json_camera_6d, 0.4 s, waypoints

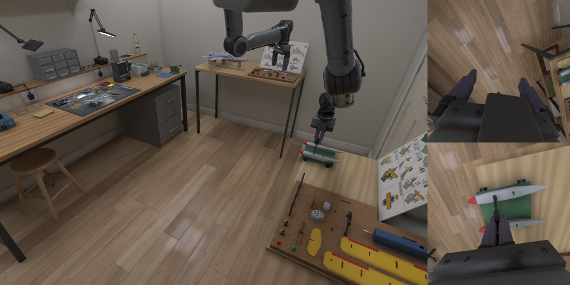R 499 -8 1148, -1 84 55, 87 28 -41, 9. L 387 -452 1416, -1 84 55, 38 51 -77, 94. Base. Camera 1534, 1 -84 -55
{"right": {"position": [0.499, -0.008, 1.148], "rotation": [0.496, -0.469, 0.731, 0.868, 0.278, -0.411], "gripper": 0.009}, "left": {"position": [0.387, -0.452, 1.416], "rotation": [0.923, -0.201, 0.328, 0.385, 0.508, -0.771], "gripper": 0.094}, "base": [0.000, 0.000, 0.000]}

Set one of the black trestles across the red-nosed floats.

{"right": {"position": [0.499, 0.000, 1.154], "rotation": [0.499, -0.469, 0.729, 0.866, 0.280, -0.413], "gripper": 0.000}, "left": {"position": [0.387, -0.452, 1.416], "rotation": [0.923, -0.201, 0.329, 0.385, 0.508, -0.771], "gripper": 0.094}, "base": [0.000, 0.000, 0.001]}
